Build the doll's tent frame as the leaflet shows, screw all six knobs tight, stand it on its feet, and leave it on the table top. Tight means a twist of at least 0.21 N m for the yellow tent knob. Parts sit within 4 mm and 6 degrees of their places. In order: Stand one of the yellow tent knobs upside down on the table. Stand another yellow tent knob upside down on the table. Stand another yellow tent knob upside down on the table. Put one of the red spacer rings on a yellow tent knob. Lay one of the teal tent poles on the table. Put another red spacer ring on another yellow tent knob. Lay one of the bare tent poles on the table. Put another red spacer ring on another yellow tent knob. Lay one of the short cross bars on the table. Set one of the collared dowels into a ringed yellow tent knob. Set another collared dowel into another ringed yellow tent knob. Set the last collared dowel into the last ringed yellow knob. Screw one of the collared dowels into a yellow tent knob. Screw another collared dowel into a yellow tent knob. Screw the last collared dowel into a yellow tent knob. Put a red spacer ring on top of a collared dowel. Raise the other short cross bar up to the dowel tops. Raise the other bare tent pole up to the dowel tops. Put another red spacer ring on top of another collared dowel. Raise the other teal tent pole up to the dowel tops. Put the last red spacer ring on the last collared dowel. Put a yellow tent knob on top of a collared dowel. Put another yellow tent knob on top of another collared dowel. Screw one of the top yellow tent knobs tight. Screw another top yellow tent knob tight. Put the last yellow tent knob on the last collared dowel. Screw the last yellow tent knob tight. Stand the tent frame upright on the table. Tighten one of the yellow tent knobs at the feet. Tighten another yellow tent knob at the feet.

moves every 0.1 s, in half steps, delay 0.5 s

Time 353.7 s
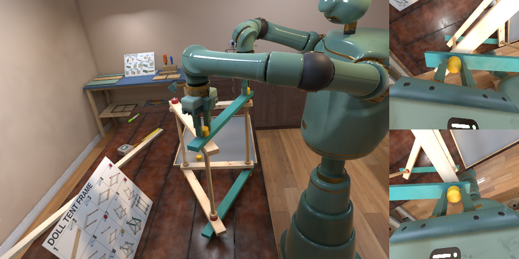C529 R541593500499600500545500589032e568543567 L497594423501600499572500570031e564545399

R500502500500614500500 L501502502500614500500
R500502500500612500500 L501502502500614500500
R501502502500606500500 L501502502500606500500
R501502502500568500500 L501502502500566500500
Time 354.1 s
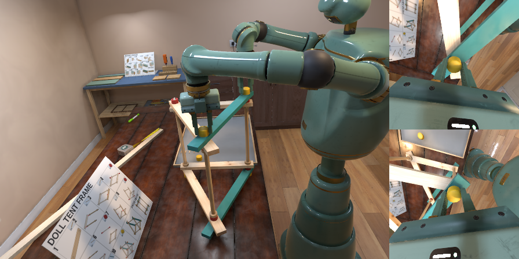C529 R541593500499600501597500525032e567546567 L497594423501600499600499492031e565544400

L500502500500526500500
R500502500500504500500
hold
hold
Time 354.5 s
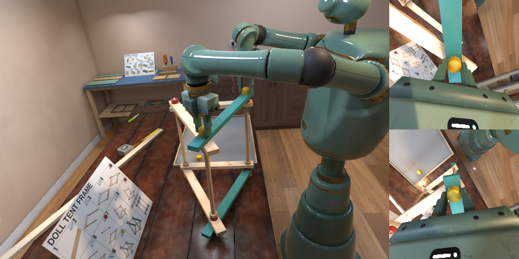C529 R541593500500600501584501445032e566550567 L497594423501600499561499421031e565543400

R500502500500498500510 L501502502500498500510
R500502500500498500508 L501502502500498500508
hold
hold
